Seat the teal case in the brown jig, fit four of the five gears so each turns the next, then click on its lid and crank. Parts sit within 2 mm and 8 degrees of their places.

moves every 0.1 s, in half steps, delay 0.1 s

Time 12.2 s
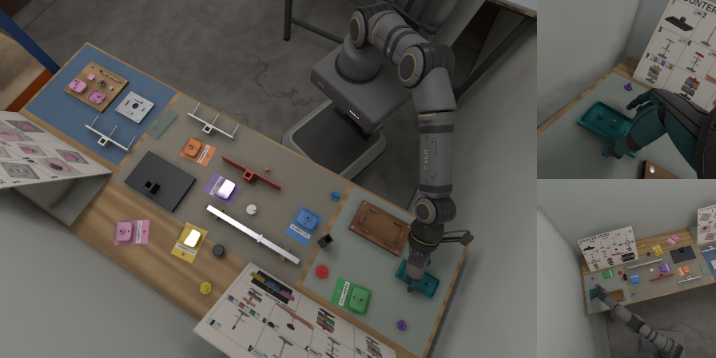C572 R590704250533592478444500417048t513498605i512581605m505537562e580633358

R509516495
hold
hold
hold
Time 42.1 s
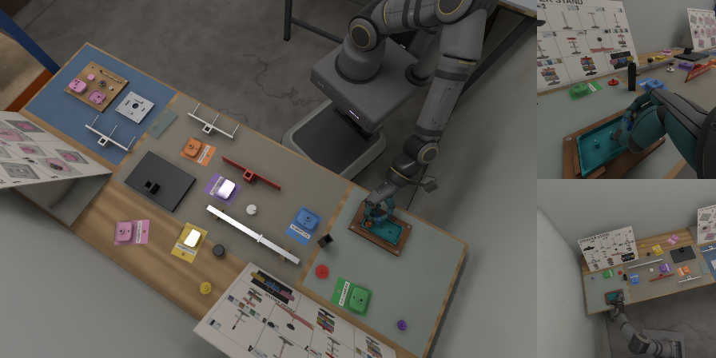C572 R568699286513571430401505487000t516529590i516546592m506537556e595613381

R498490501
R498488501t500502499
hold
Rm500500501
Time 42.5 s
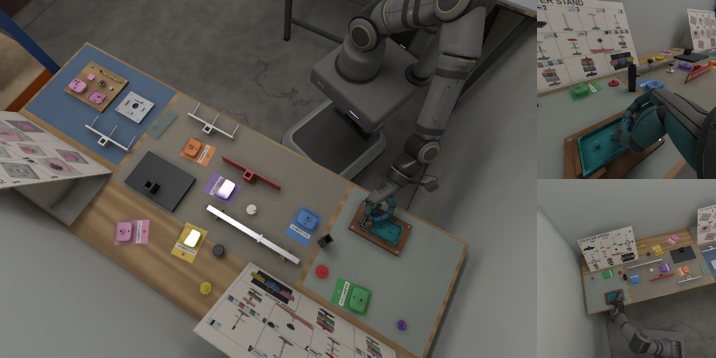C572 R568698286513571431401506487000t515529590i516547592m506537556e594613381

R498498501
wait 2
R498500501493508504500
R499502502484516509500i500497498
R501502502479522513500
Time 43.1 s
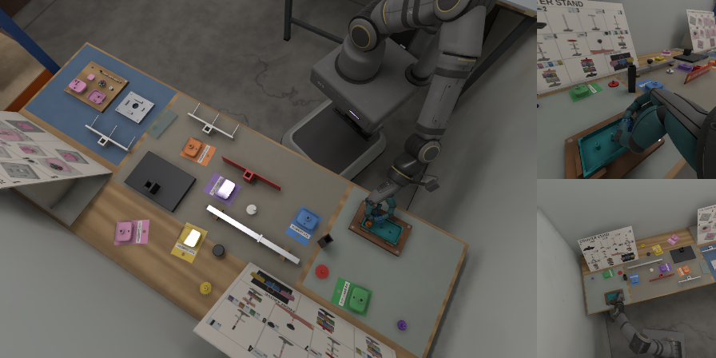C572 R568698286512570430401505488000t515529590i516546592m506537557e595613381

R501502502479520513500
R501500502484514509500
R498500501
hold
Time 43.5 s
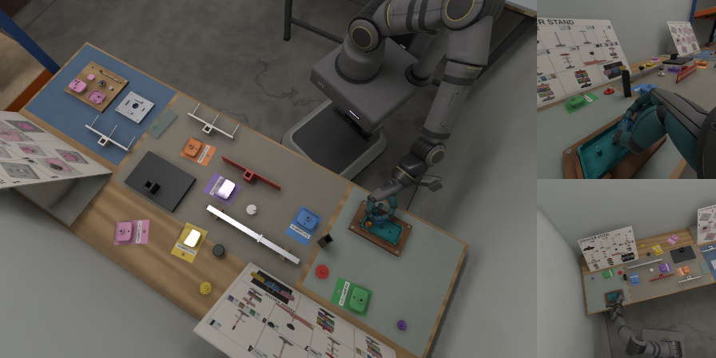C572 R568698286499562422400497499000t515529590i516546592m506537557e601617381

Rm500500499
hold
Rt501503499
hold
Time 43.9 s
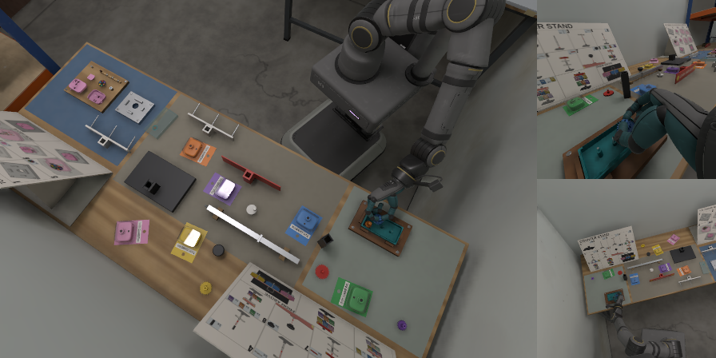C572 R568698286498561421400496500000t515529590i516546592m506537556e601618380

R498500501502498499500
R498502501501494498500
R496504499501492498500
hold
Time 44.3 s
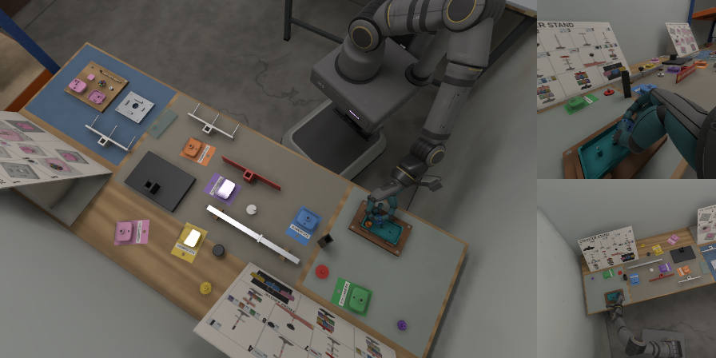C572 R568698286499561421400497498000t515529590i516546592m506537556e601618380

R496504501
R498506501
R498508501
R498506501
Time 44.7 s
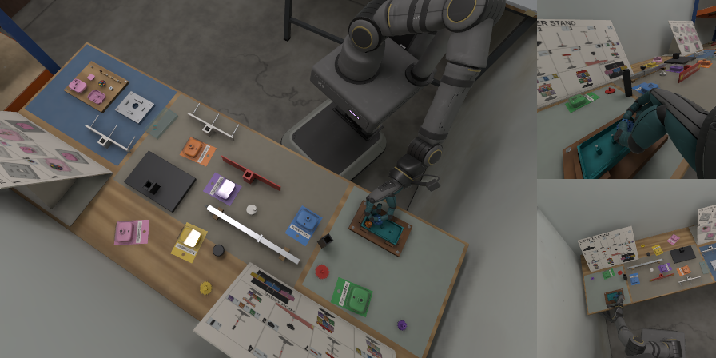C572 R568699285501561421400497497000t515529590i516546592m506537556e601618380

R498504501
hold
hold
hold
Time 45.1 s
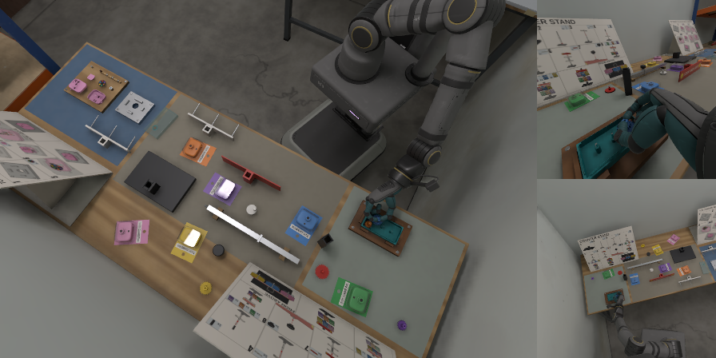C572 R568700285501561421400497497000t515529590i516546592m506537556e602619380

R498504501499496502500
R498510501497494503500e519514501
R499516502497494503500e523520499
R499518502
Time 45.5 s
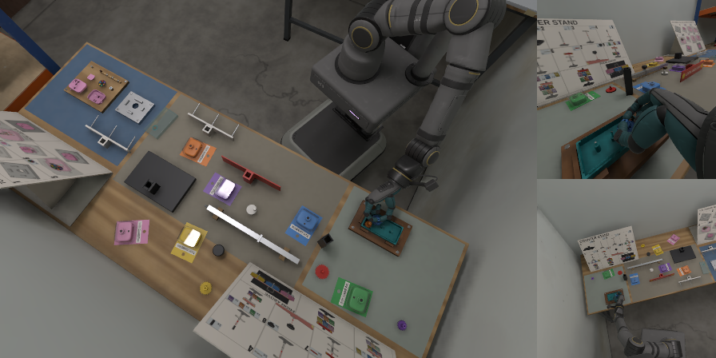C572 R568701285502561421400496495000t515529590i516546592m506537556e603619380

R498514501498498501500
hold
hold
hold
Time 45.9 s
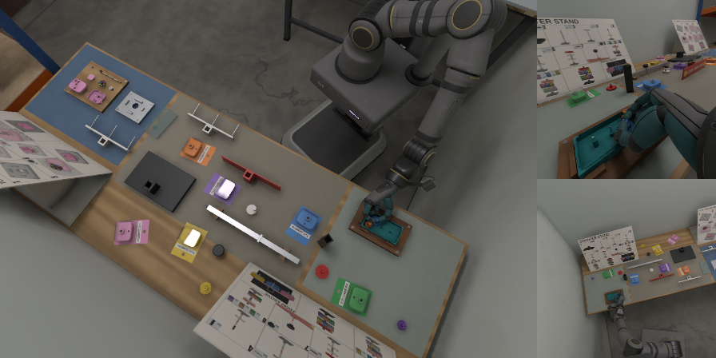C572 R568703286503560420400495493000t515529590i516546592m506537556e605622379

hold
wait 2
Rt500502500
Rt500501500i500499500
Rt500499500i500501500
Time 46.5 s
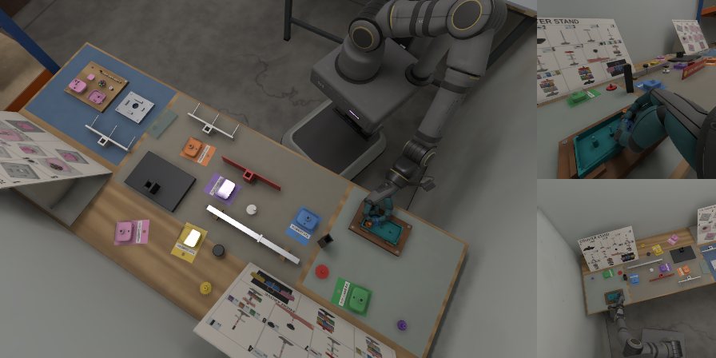C572 R568703286503560420400495493000t515529590i516546592m506537556e605622379

hold
Rt500498500i500502500
Rt500497500i500502500
Ri499503500
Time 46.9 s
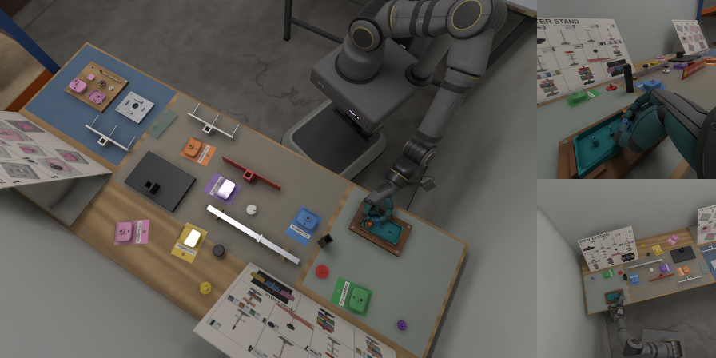C572 R568703286503560420400495493002t515527590i516548592m506537556e605622379

Rt500499500
R498498501t500501500i499503500
R498482501i500502500
R498460501
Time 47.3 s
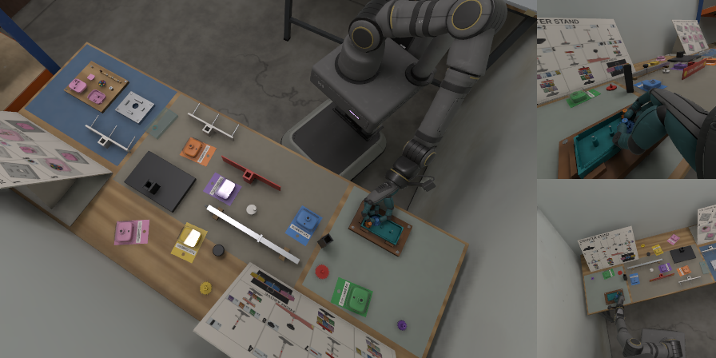C572 R568703286503560420400495493005t515526590i515551592m506537556e605622379

R496436501i500501500
R493420504502496501500i500501500m500499503
R477430513509488502500m500500505
R456452526516476504500
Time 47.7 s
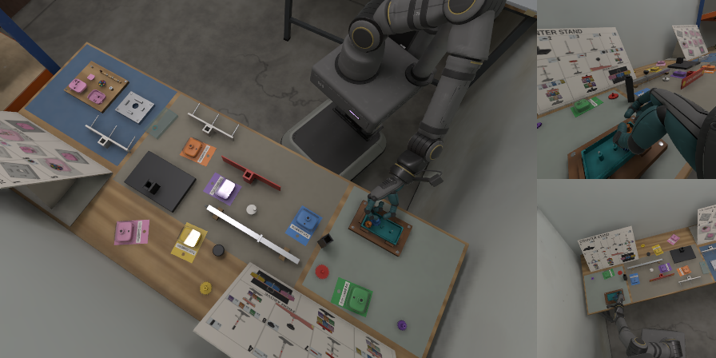C572 R568692286503561421400495492005t515527590i515552592m506537557e601616383

R441476534522468504500m500500503
R435492540526464505500m500500502
R434498543526462505500
R434500543527462507500
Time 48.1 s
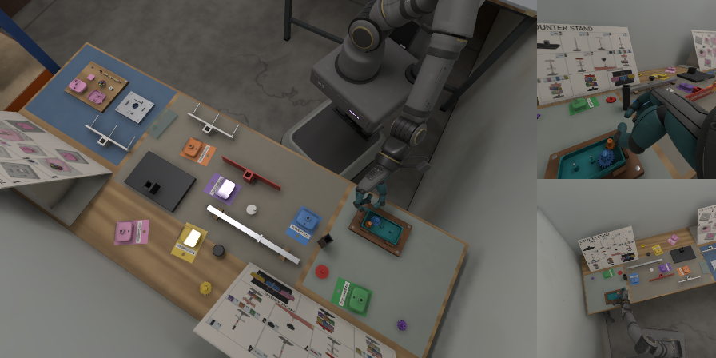C572 R559688292515570431404495473005t515527590i515553592m506537562e591607389

R434498543527462507500
R435498540526462509500t499500500
R437498540524464510500
R440496537522466510500
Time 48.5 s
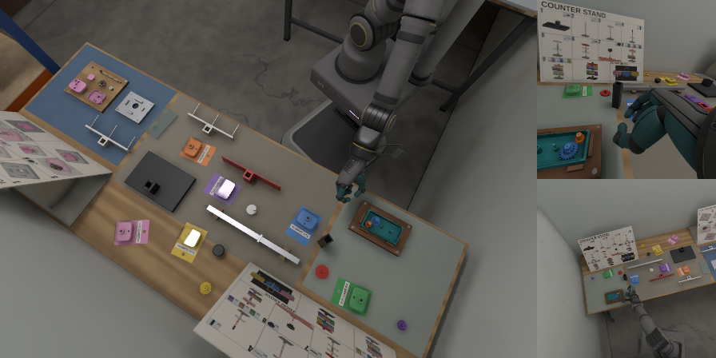C572 R548689299526581447412496452005t515527590i515553592m506537562e576601393

R447496533518470511500
R458496527514476511500
R466498521511480507500
R474498516510484505500
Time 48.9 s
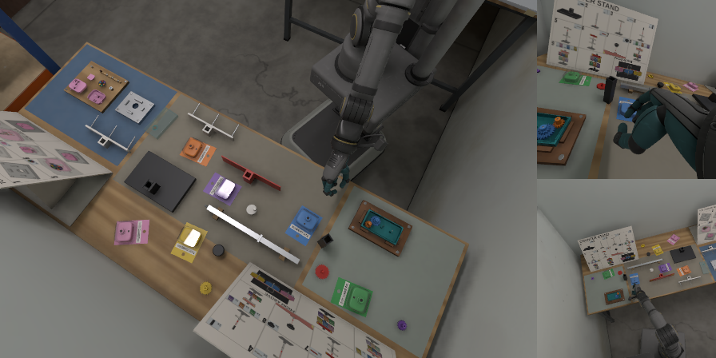C572 R540689305529587460422497437005t514527590i515553592m506537562e565598398

R474498516510486505500
R475498516508486506500
R474498516508484506500
R472498517508484506500
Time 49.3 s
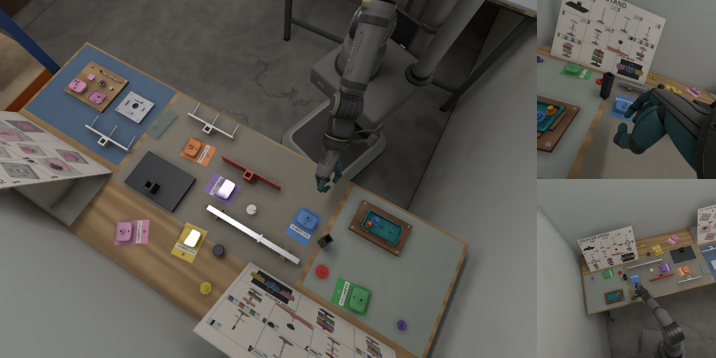C572 R536689308528590468428498431005t514527590i515553592m506537562e559598401

R470498517507484508500
R470496517507482508500
R463498524510476512500
R452496529512472513500
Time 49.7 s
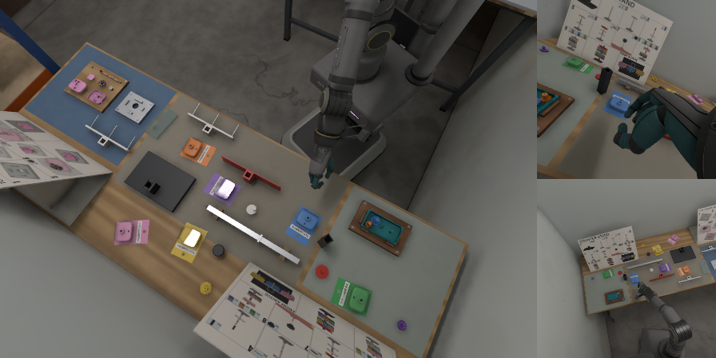C572 R531689311527593475436498423005t514527590i515553592m506537562e551599405

R450496530513472515500
R456496528512476511500e437524540
R472496519509482508500
hold
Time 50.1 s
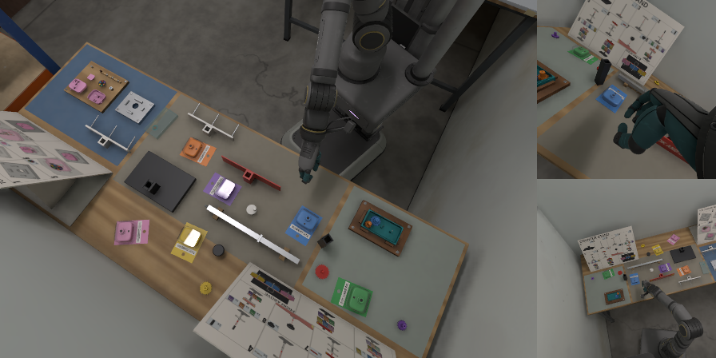C572 R524688317522596486449500414005t514527590i515553592m506537562e540602411

hold
R498500501500500500500
hold
hold
B503499500
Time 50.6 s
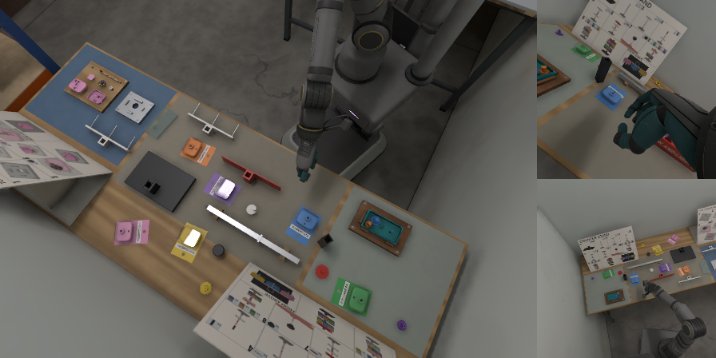C572 R523688317522597488451500413005t514527590i515553592m506537562e537603413

B513497500
B528494501
B541491501
B548489501
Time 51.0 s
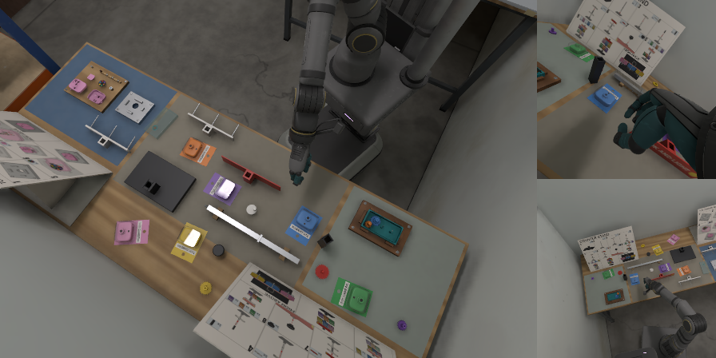C572 R516688314521597488451500413005t514527590i515553592m506537562e532603410

B547489501
B538491501
R501498502 B524494500
hold
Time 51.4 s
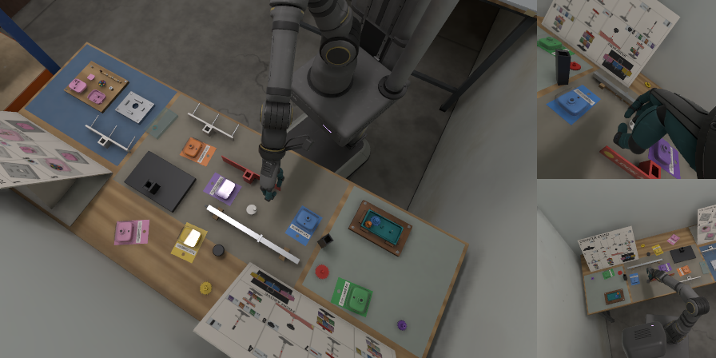C572 R499688304522597488451500413005t514527590i515553592m506537562e514603401

hold
B500500500
B502500500
B504499500
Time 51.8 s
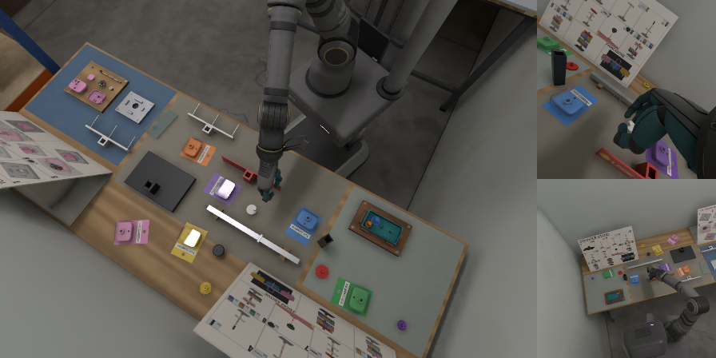C572 R498688304522597488451500413005t514527590i515553592m506537562e512603400

B505499500
B505499500
B506499500
B507499500
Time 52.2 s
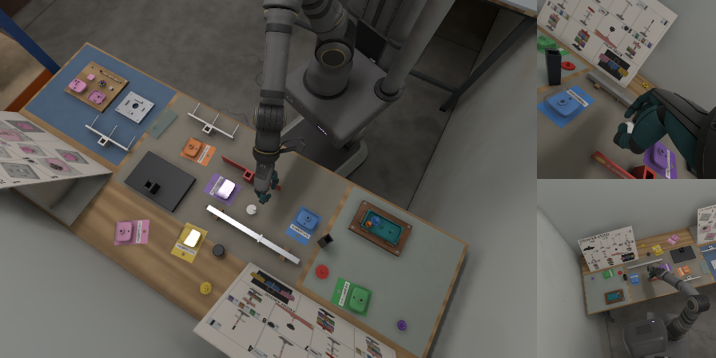C572 R496688303522597488451500413005t514527590i515553592m506537562e510603399

B507498500
B508498501
B508498501
B509498500
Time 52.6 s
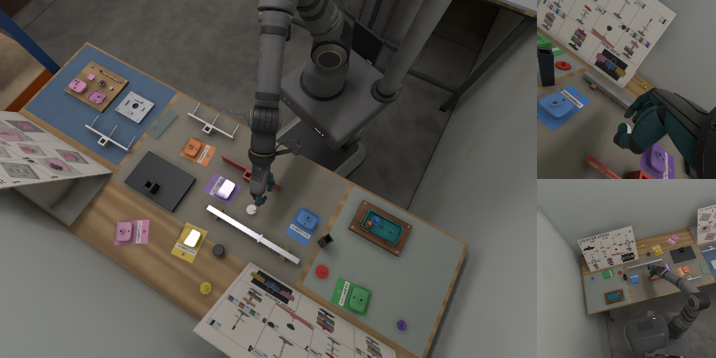C572 R493688302522597488451500413005t514527590i515553592m506537562e507603398

B510498500
B510498500
B510497500
B510497500
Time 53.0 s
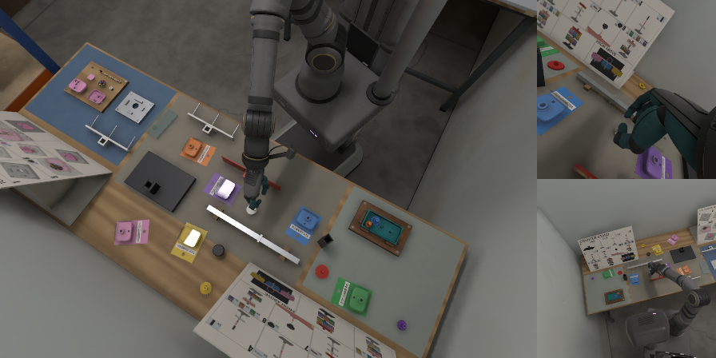C572 R490688299522597488451500413005t514527590i515553592m506537562e504603396

B510498500
B511498500
B511498500
B510497501
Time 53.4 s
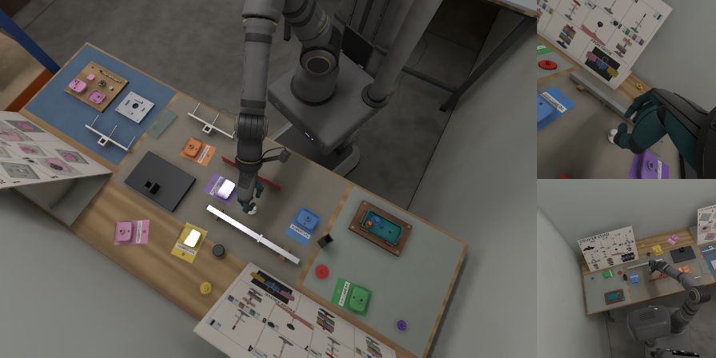C572 R485688297522597488451500413005t514527590i515553592m506537562e500603393

B510497501
B510498500
B510498500
B509498500
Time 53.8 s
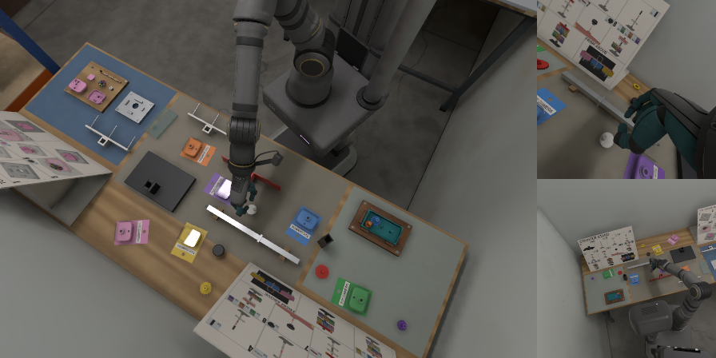C572 R481688295522597488451500413005t514527590i515553592m506537562e496603391

B509498500
B508498500
B507498500
B507499500
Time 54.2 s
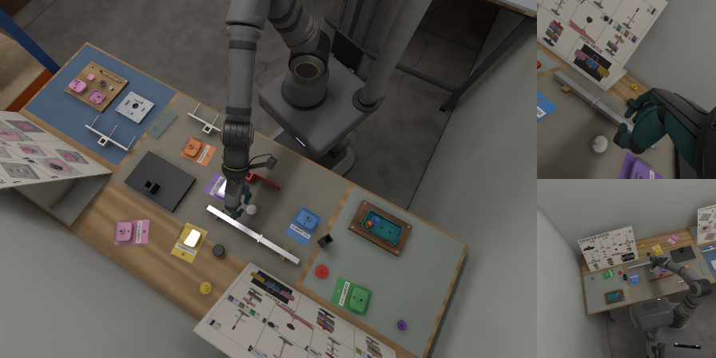C572 R478688293522597488451500413005t514527590i515553592m506537562e492603389

B506499500
B505499500
B505499500
B504499500
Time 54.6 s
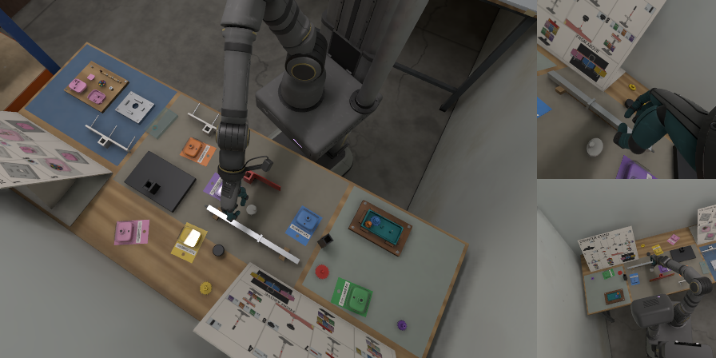C572 R476688292522597488451500413005t514527590i515553592m506537562e490603388

hold
B502499500
hold
hold
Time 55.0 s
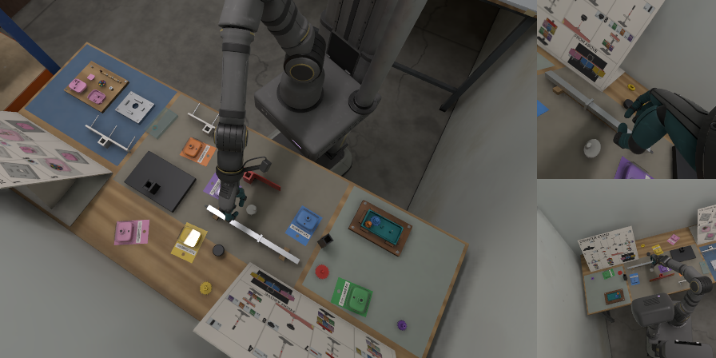C572 R475688292522597488451500413005t514527590i515553592m506537562e489603388

hold
hold
hold
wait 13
R485500479t500498500i500501500
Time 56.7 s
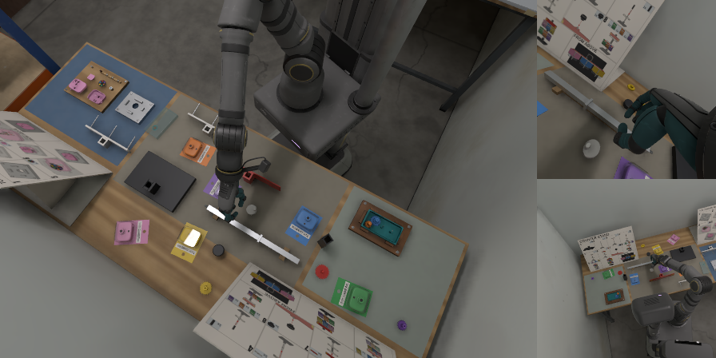C572 R475688292522597488451500413005t514527590i515553592m506537562e489603387

R470500457t500492502i499507500
R453500428t499488501i498512500
R440500412t498487500i498513499
R432500399
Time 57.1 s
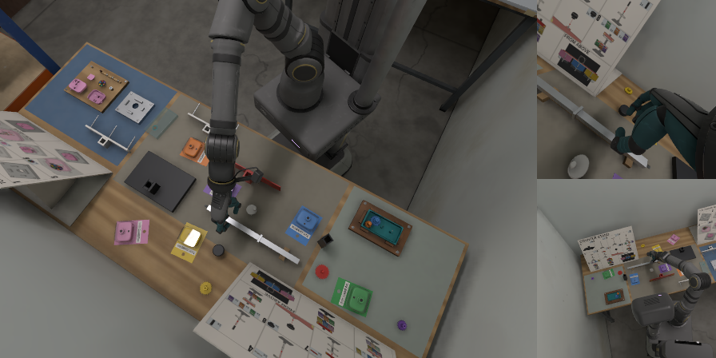C572 R471688285522597488451500413015t514520592i514559592m506537562e484606383

R429502396t500496499
R429502396i500501500
R429502396
R429502394
